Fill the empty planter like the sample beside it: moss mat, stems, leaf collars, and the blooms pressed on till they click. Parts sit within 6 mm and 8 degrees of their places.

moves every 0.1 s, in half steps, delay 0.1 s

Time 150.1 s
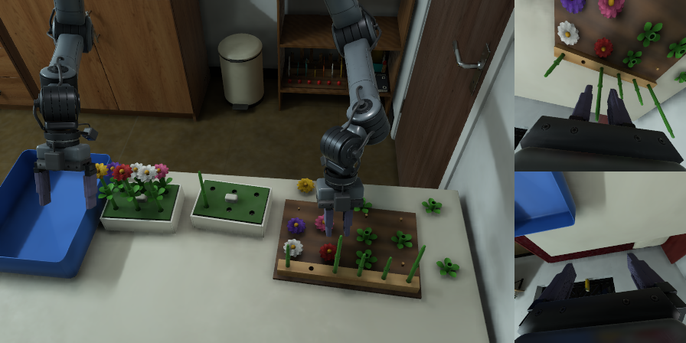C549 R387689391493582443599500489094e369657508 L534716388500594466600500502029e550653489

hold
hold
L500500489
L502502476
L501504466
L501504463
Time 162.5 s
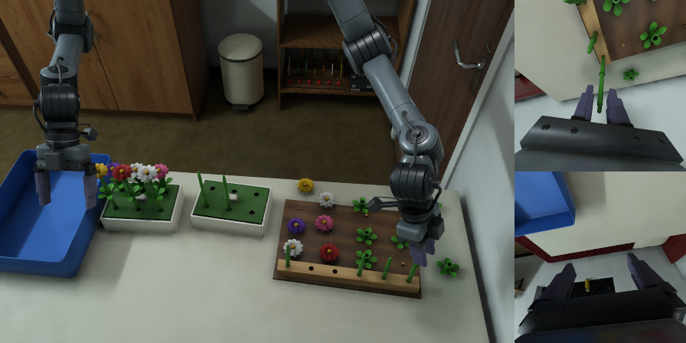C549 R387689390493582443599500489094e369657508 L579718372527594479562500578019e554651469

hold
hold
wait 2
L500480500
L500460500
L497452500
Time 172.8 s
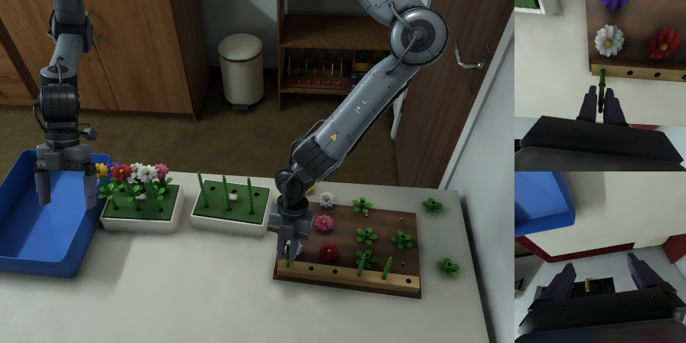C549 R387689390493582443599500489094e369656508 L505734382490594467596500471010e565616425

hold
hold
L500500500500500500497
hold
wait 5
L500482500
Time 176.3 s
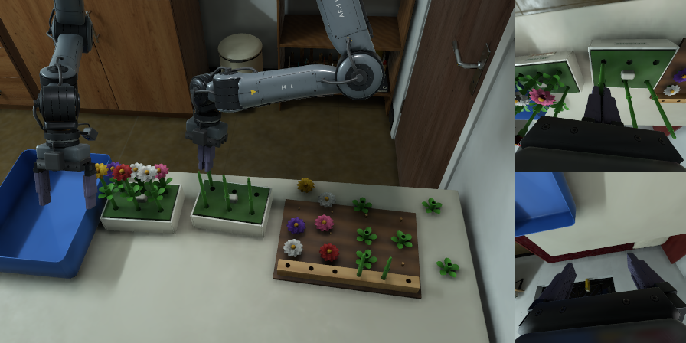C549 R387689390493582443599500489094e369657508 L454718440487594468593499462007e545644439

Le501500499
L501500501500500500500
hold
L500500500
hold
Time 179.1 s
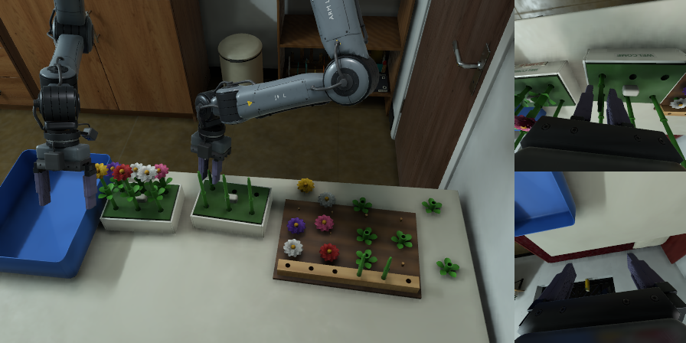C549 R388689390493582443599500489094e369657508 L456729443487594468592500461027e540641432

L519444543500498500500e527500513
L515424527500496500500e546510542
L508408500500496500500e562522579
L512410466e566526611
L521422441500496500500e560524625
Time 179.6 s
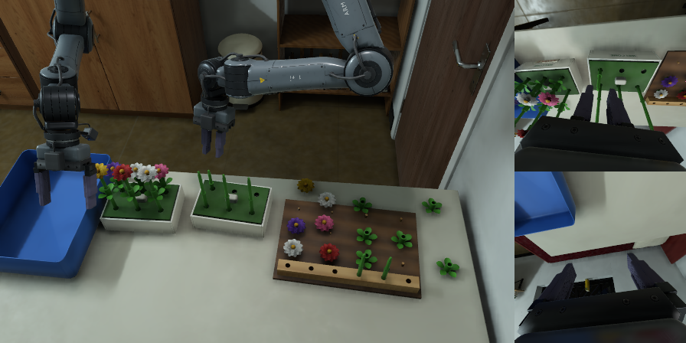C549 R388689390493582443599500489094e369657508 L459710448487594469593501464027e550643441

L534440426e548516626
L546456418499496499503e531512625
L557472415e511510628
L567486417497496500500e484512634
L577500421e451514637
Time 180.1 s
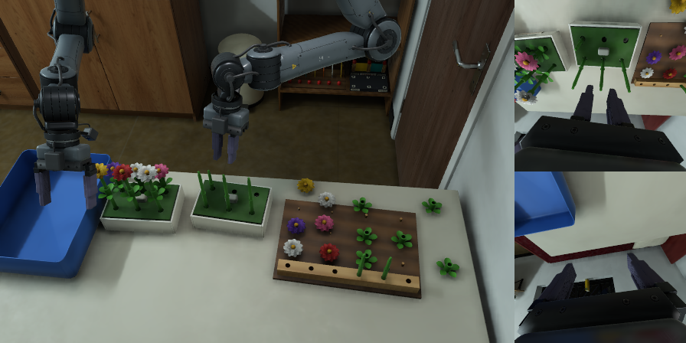C549 R388689390493582443599500489094e369657508 L471697427488594469594500466027e560649479

L583512427497496500500
L587522434497494500500
L591528442499494499500
L593532447499494499500
L592536451499494499500
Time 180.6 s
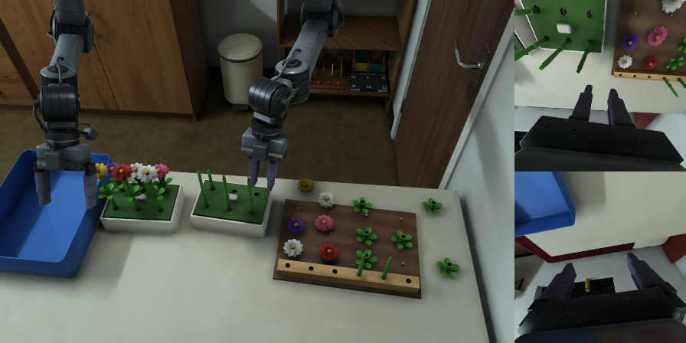C549 R387689391493582443599500489094e369657508 L494702410490594468595500470030e532654512

L593540456
L592542460500496500500
L589544466500494500500
L589546466500494500500
L593548467501494499500
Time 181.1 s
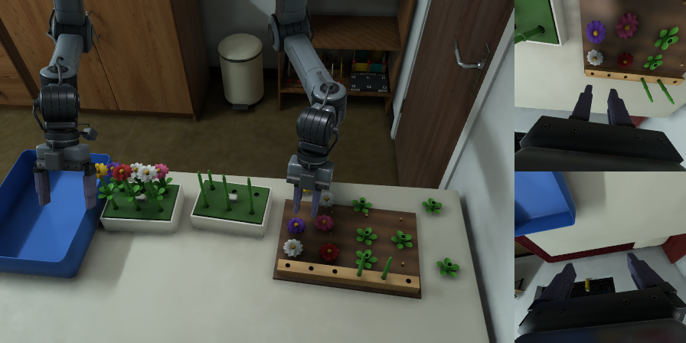C549 R387689390493582443599500489094e369657508 L519714399491594467597500474030e511658504

L589548468501494499500
L587548470499494499500
L586548471499494499500
L574544474500496500500
L559538475500496500500
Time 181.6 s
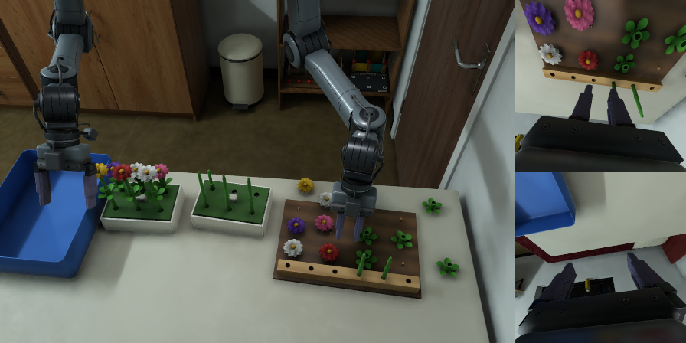C549 R388689391493582443599500489094e369657508 L543727390493594467598500479030e521661491

L535526475
L516514479499498499500
L505506487
hold
hold
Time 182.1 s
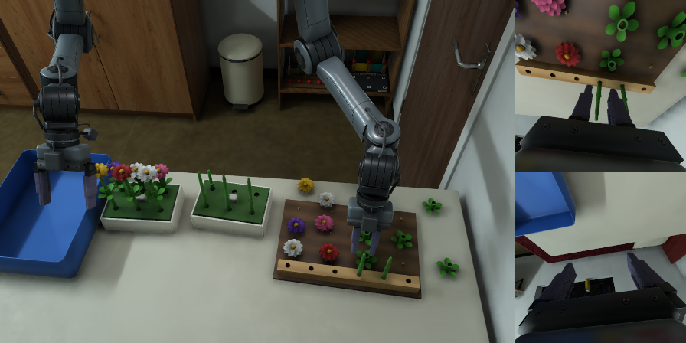C549 R387689390493582443599500489094e369657508 L550732385494594466598500481030e527660484

hold
hold
L497502489
L495504477
L494504467
L494504464
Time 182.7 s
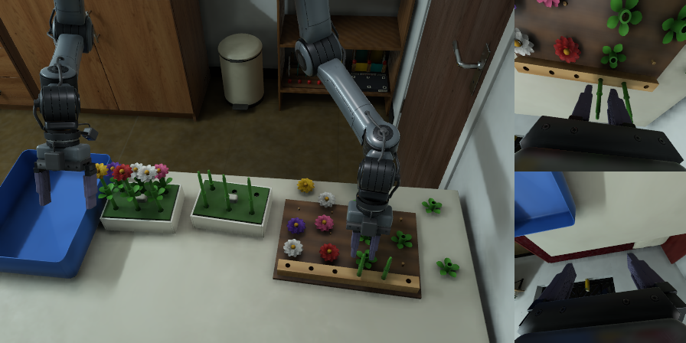C549 R387689390493582443599500489094e369657508 L549733382494594466598500481030e528660482

L494504467
L496504476
L496502487
hold
hold
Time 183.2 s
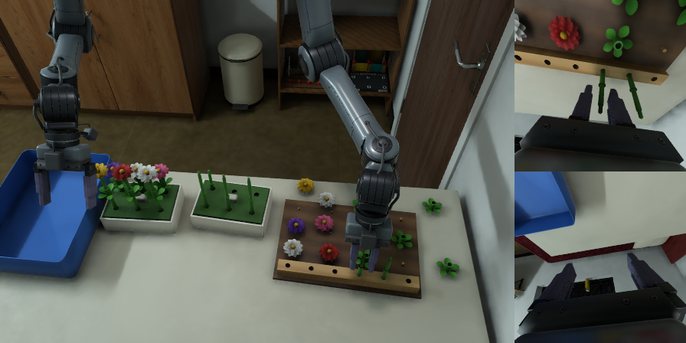C549 R387689390493582443599500489094e369657508 L548734375494594466598500481030e529660476

L500500500500500500477
hold
hold
hold
hold
hold
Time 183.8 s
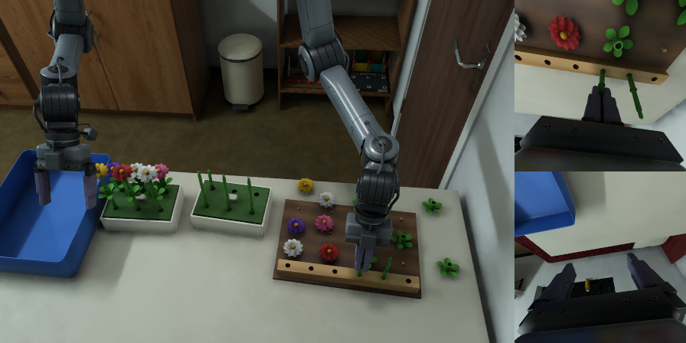C549 R387689390493582443599500489094e369657508 L548734375494594466598500481007e529660476

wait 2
L500480500
L500462500
L500456500
L498458504
L488468517
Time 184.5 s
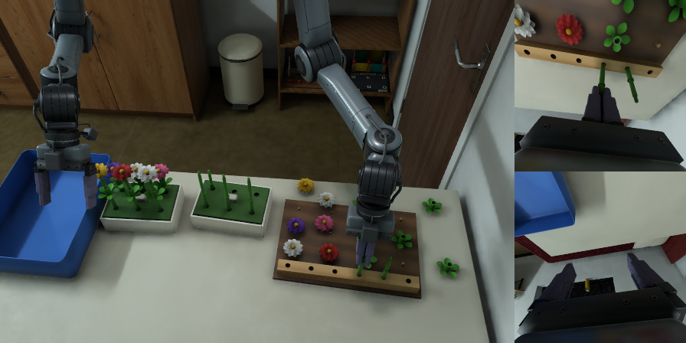C549 R388689390493582443599500489094e369657508 L548725376494594466598500481007e526661476

L475484532501502501500
L456494553501504501500
L442496566500504500500
L430498575500504500500
L427498574500506500500
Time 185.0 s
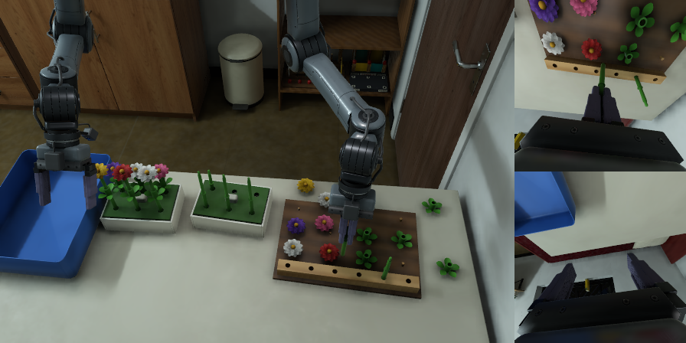C549 R387689390493582443599500489094e369657508 L537722388493594467598500479007e519661487

L427496572500508500500
L426494570500508500500
L422494569500506500500
L420492567500506500500
L421490564500508500500
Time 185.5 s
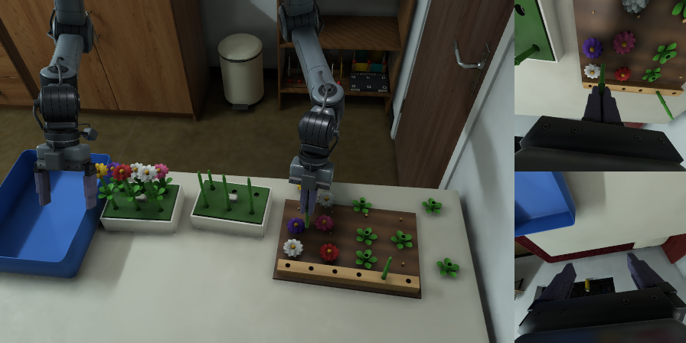C549 R387689391493582443599500489094e369657508 L514720410491594467596499472007e518654516

L419488560500508500500
L416486557500510500500
L415484556499510501500
L414482554500510503500
L412482553501510501500
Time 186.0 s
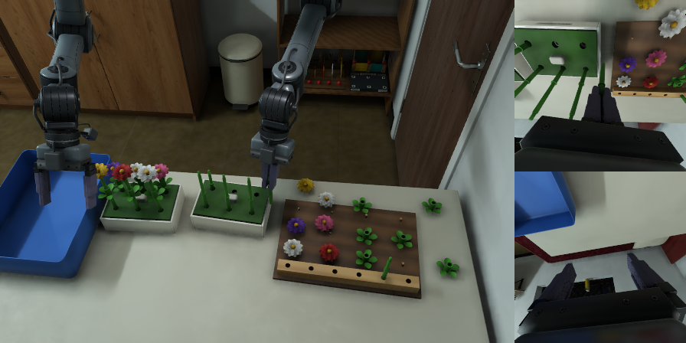C549 R388689391493582443599500489094e369657508 L491716426487594468593500463007e535647524

L411484549500510500500e551510452
L418492545500510500500
L433504536500508500500
L450516523501506499500
L474526511
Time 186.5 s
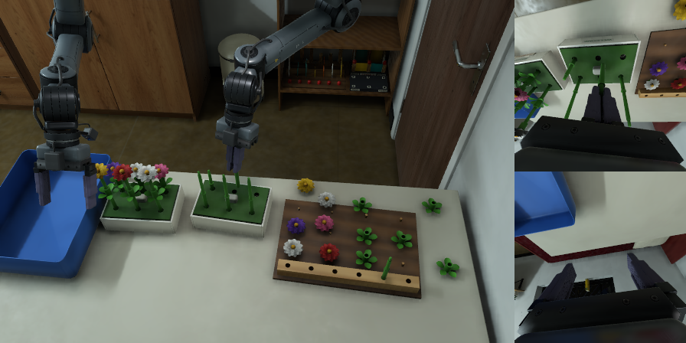C549 R387689391493582443599500489094e369657508 L472715436485594469590500456007e542650514

L491528503501502501500
L499518501
hold
hold
hold
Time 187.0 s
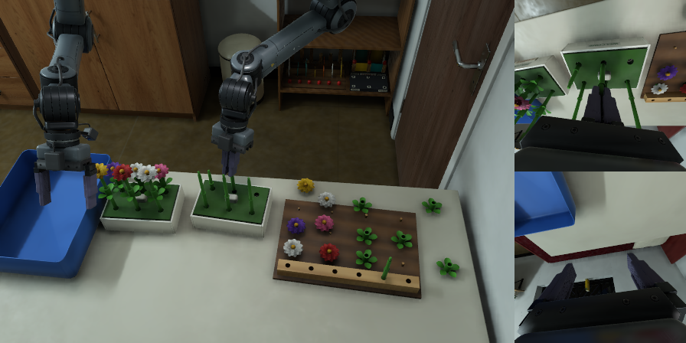C549 R387689390493582443599500489094e369657508 L469719437485594470589500455007e539651514

hold
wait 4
L501510499
L503522497
L501526499
L500528500
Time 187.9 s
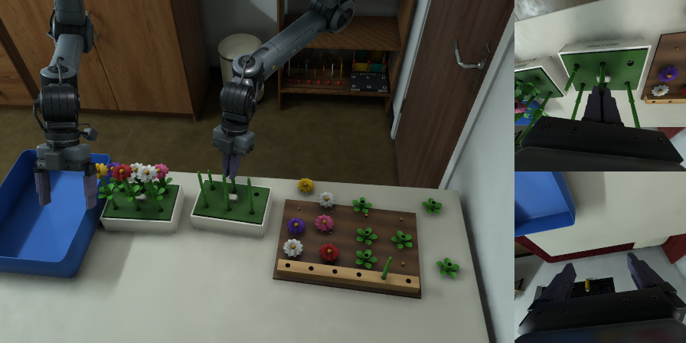C549 R388689390493582443599500489094e369657508 L470722436485594470589500455007e538651515

L499530501
L500532500
L500530500
L500526500
L500516500
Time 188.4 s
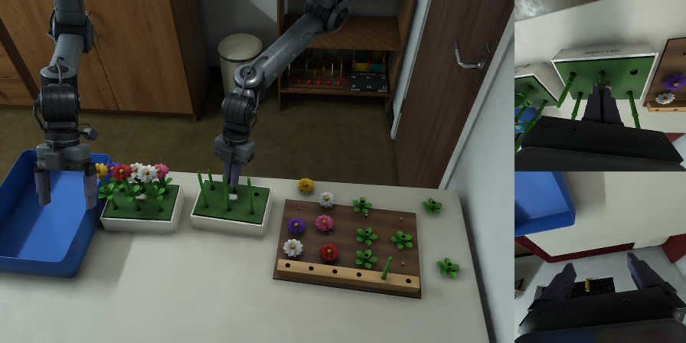C549 R388689390493582443599500489094e369657508 L470731437485594470589500455007e536651516

hold
hold
hold
hold
hold
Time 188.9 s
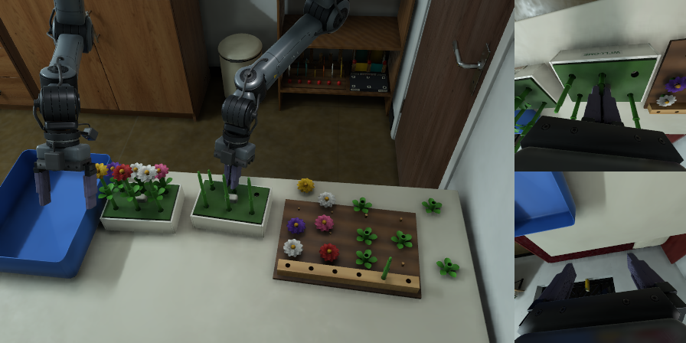C549 R387689390493582443599500489094e369657508 L470732436484594470589500455007e535651516

L501500499
hold
hold
L500500500499500499519
hold
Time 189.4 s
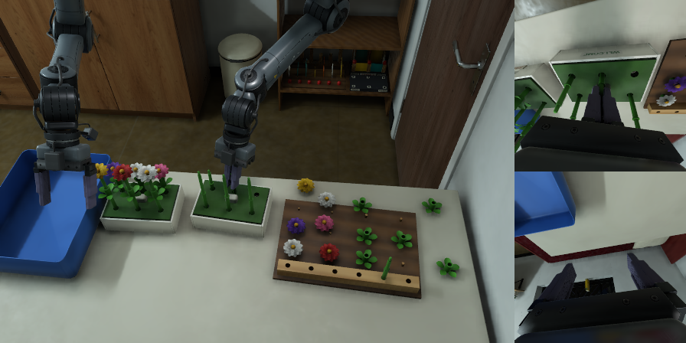C549 R387689391493582443599500489094e369657508 L470732436485594470589500455007e535651515

L501500499500500500500
hold
hold
hold
L500498503
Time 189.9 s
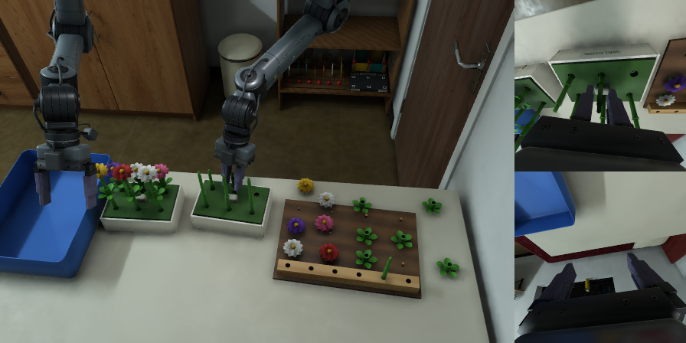C549 R388689390493582443599500489094e369657508 L470732436485594470589500455026e535651515

L507490516
L516480532
L529468545500498500500
L541460549500496500500
L553460532500494500500
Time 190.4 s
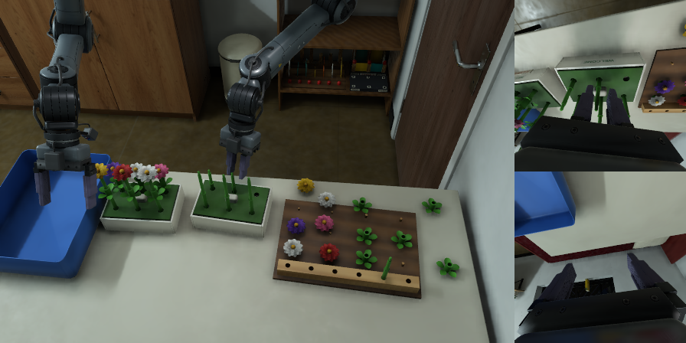C549 R387689390493582443599500489094e369657508 L475726444485594469590500456026e540648520

L565466505500494500500
L573478469500494500500
L576490444500494500503
L575500428500492500500
L573506426500492500500
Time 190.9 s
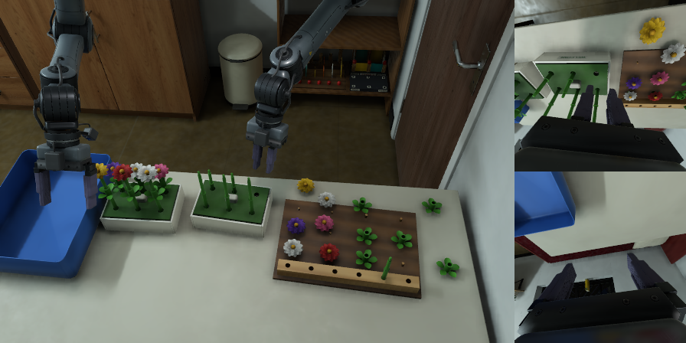C549 R388689390493582443599500489094e369657508 L494720438487594468592500461026e552639525

L571510424500492500500
L571512424500492500500
L573514426500492500500
L574514427500492500500
L573514428500492500500
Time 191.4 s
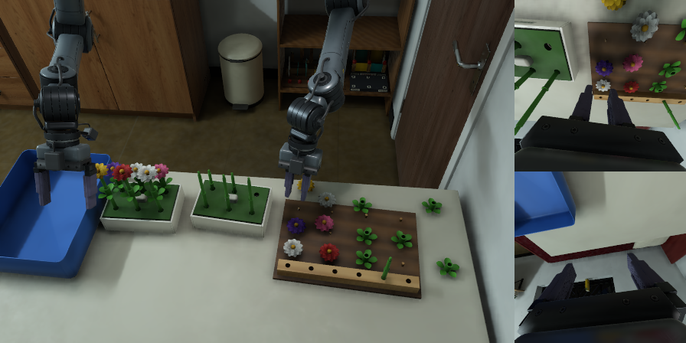C549 R387689391493582443599500489094e369657508 L514723417490594467595500469029e547646518

L575516431500492500500
L580516433500492500500
L582516436500492500500
L585516439500490500500
L586516443500490500500
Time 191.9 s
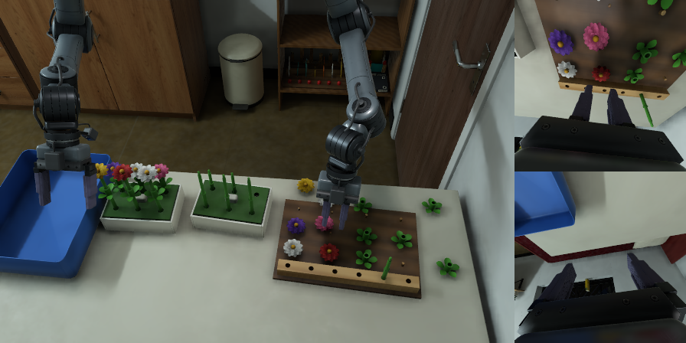C549 R387689390493582443599500489094e369657508 L536728399492594467597500477029e548652501

L588514447500490500500
L589514451501490499500
L579512461501490499500
L567510469499492499500
L544506477499494499500
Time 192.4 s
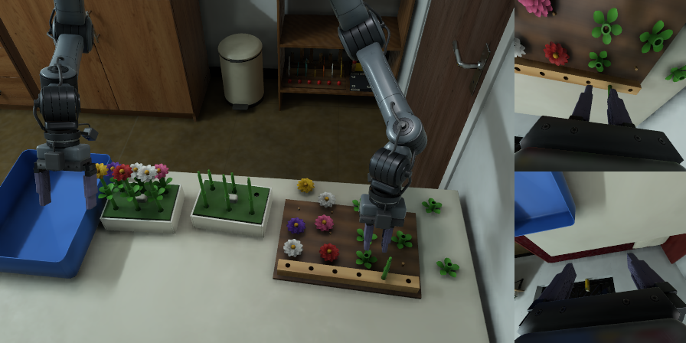C549 R388689390493582443599500489094e369657508 L559732386495594466599500486029e553652486

L523504484
L507502490
hold
hold
hold
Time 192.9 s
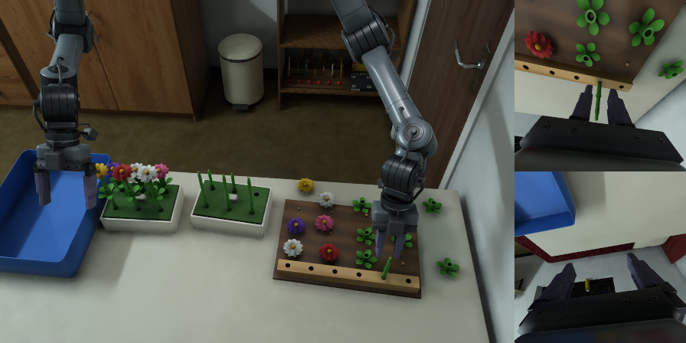C549 R387689391493582443599500489094e369657508 L564732383496594466599500488029e555651481

hold
L497502489
L496504476
L498504466
L497504465
L495504469
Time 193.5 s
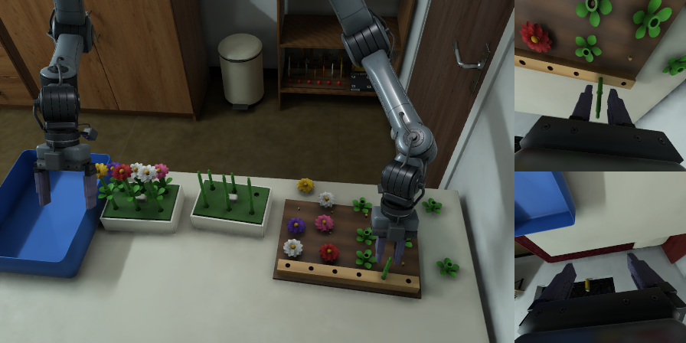C549 R387689390493582443599500489094e369657508 L563733377496594466599500488029e554651475

L496504476
L499502487
hold
hold
L500500500500500500478
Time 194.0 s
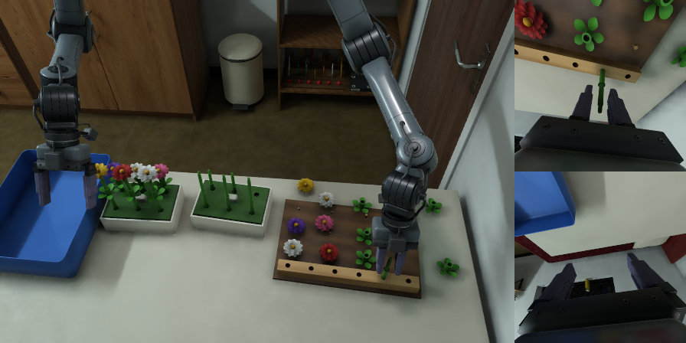C549 R388689390493582443599500489094e369657508 L563734373496594466599500488029e554651471

hold
hold
hold
hold
hold
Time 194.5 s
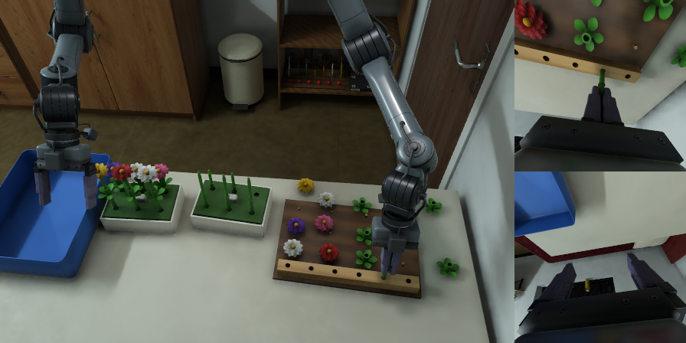C549 R387689390493582443599500489094e369657508 L563734373496594466599500488008e554651471

hold
L500500500500500500497
hold
hold
L500482500
L500462500
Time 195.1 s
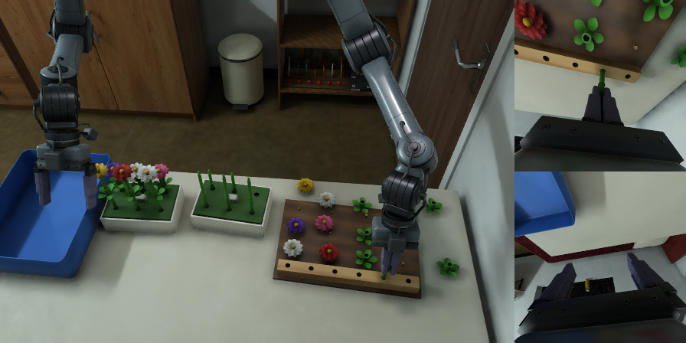C549 R387689391493582443599500489094e369657508 L563732373496594466599500488007e554651472

L500456500
L499462501
L490474515
L478482529500504500500
L461486548500506500500
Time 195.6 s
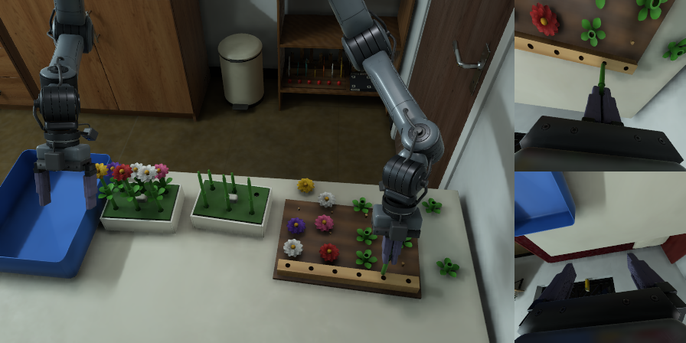C549 R388689390493582443599500489094e369657508 L561724375496594466599500488007e554651474

L447486564501508501500
L434486573501508501500
L432486573500508500500
L427488572500510500500
L425490569500510500500
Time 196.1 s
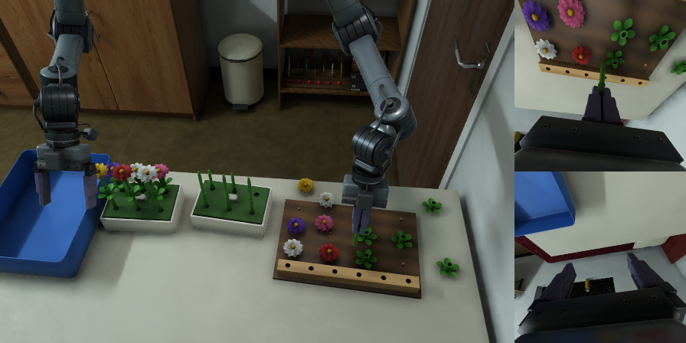C549 R387689391493582443599500489094e369657508 L545719393494594467598500480007e551653492

L422490566499508501500
L419490566501508501500
L419492566500508500500
L418494562500508500500
L416496560500508500500
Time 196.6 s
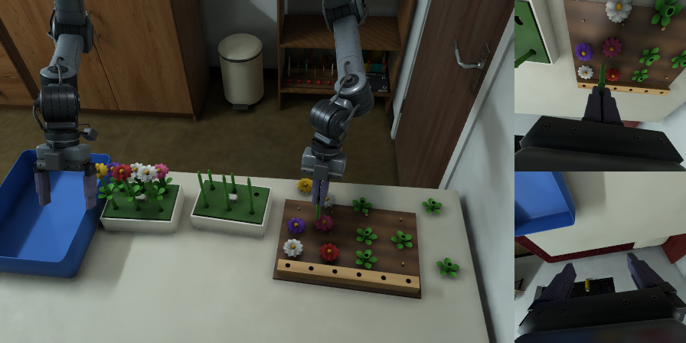C549 R388689390493582443599500489094e369657508 L523717412491594467596500473007e545650511

L415494556500508500500
L412496556500508500500
L412498553499508501500
L414500549499508501500
L420502540500508500500
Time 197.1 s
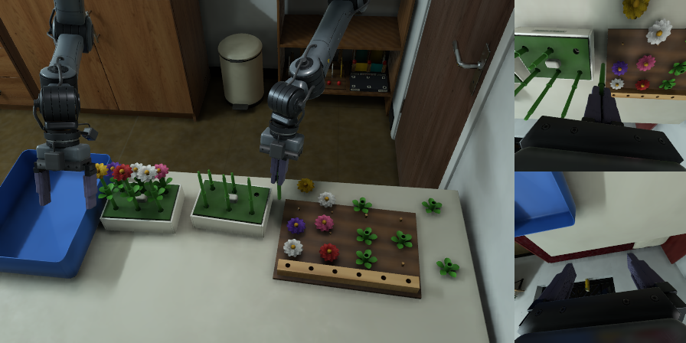C549 R388689391493582443599500489094e369657508 L496716428488594468593500464007e551643519

L436502531500506500500
L453506523
L476514512
L490518504
L499512501
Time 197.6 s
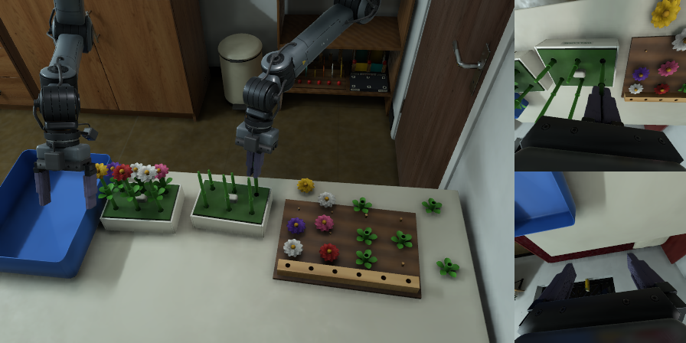C549 R387689390493582443599500489094e369657508 L485718434487594468592500462007e554645513

L500504500
hold
hold
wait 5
L501512499
L501524499
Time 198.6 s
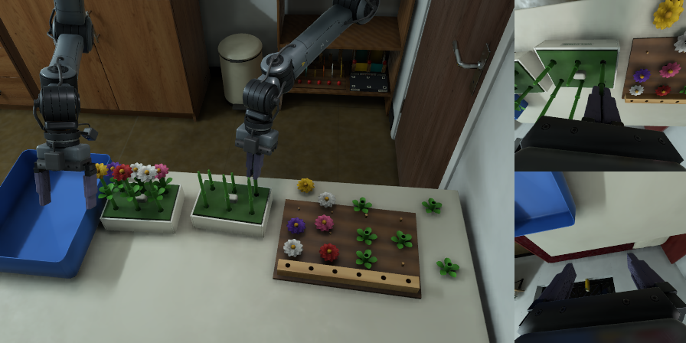C549 R387689390493582443599500489094e369657508 L485719434487594468592500462007e553645513

L499526499
L500526500500502500500
L500530500
L500534500
L499532499
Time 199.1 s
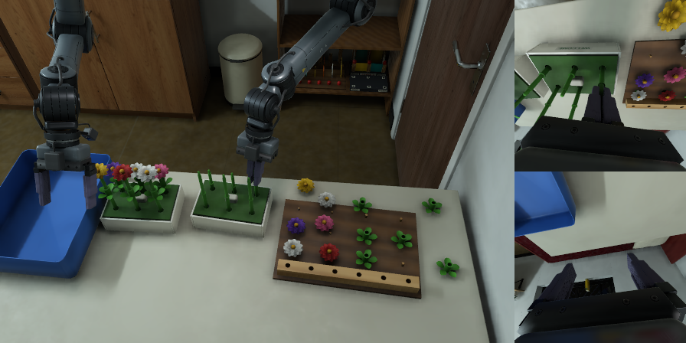C549 R388689390493582443599500489094e369657508 L485726433487594469592500461007e551646513

L500526500
L501514501
hold
L500502500
hold
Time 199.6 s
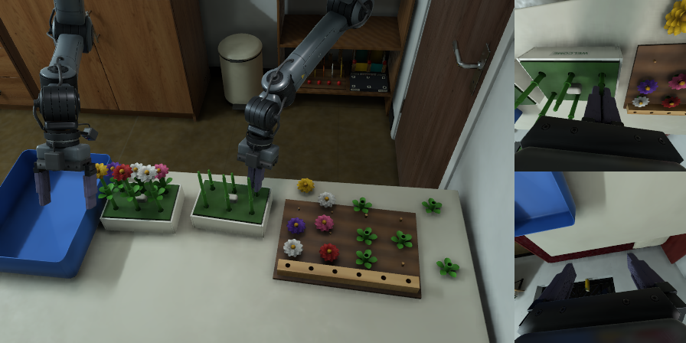C549 R388689390493582443599500489094e369657508 L485732433487594468592500461007e550647513

L500502500500500500520
hold
hold
hold
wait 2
L501496501
